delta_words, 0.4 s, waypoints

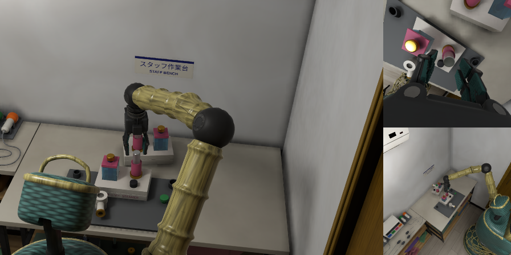R -111 1283 1614, 0 100 0, 98 0 18, 52. Camera 1481, 4 59 81, 100 -7 0

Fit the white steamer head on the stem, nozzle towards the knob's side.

R left 48 down 5 near 52 cw 1 open 11
